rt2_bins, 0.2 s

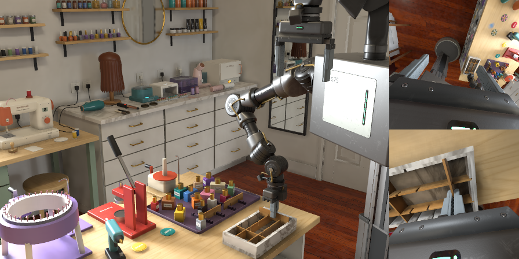R 148 -346 64, 0 0 -100, -89 -45 0, 3. L 400 149 724, 0 0 -100, 45 -89 0, 110. Base. Camera 981 989 881, -33 -90 -28, -94 35 -1

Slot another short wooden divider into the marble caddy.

0 128 128 124 128 128 128 254 128 128 128 128 128 128 0 128 128 128
